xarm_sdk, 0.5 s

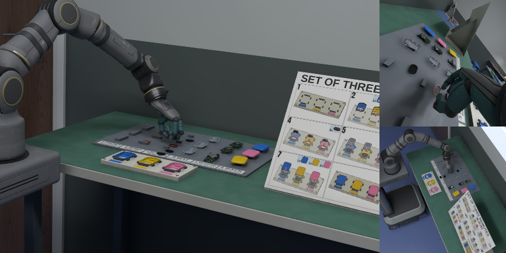R 511 -213 17, -1 0 -100, -27 -96 0, 5, tips 14 27 91, 15 52 91, 5 37 63. Base. Camera -993 -1041 503, 86 44 -25, 47 -88 6
arm.set_servo_cartesian([510.7, -213.2, 16.7, 180.0, 0.5, -15.7])
arm.set_gripper_position(52)
arm.move_thumb(14.5, 26.9, 90.9)
arm.move_index(15.0, 52.1, 91.5)
arm.move_middle(5.3, 36.7, 62.8)
base.move(0.0, 0.0, 0.0)

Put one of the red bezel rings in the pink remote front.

arm.set_servo_cartesian([512.8, -212.6, 2.7, 180.2, -0.1, -15.7])
arm.set_gripper_position(53)
arm.move_thumb(14.3, 27.0, 90.9)
arm.move_index(14.9, 52.3, 91.6)
arm.move_middle(5.2, 37.0, 62.9)
base.move(0.0, -0.1, 0.0)
